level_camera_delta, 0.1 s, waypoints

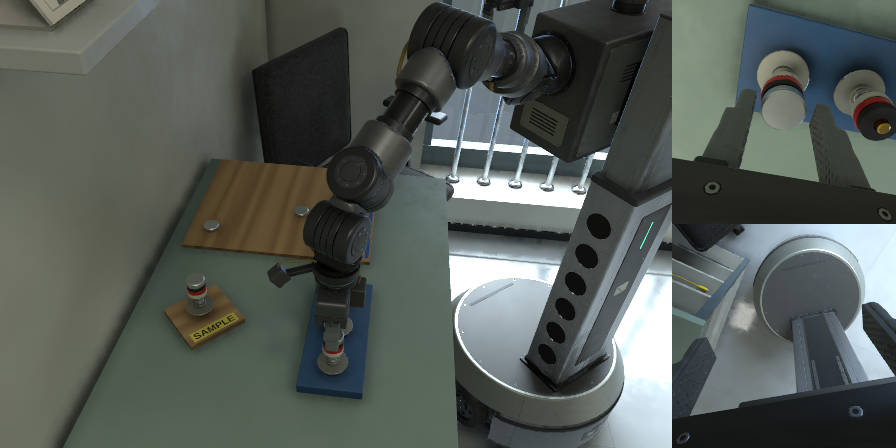R 419 541 1391, 0 100 0, 85 0 53, 110. L 14 726 610, 0 100 0, 12 0 99, 42. Base. Camera 1616, 2 64 77, 100 -2 0

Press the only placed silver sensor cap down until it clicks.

R501500501 L500491500500500499500 B500500500
